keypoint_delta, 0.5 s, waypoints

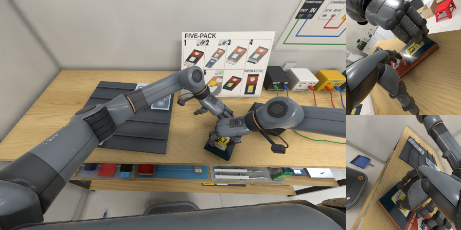R 180 478 232, 0 100 -1, -97 0 23, 34, tips 14 17 123, 26 75 125, 6 61 124, -13 40 66. L 169 501 353, 12 99 6, -85 7 52, 96, tips 17 28 115, 30 -118 116, 6 -121 115, -20 -122 112. Base. Head -4 53. Camera 534, 0 80 61, 100 0 0

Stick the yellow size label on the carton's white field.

R505498503503501496497501507t500500500i500500500m500500500r500500499 L505512507496501494496502494t500501500i500498499m500499501r500500500 B500500500
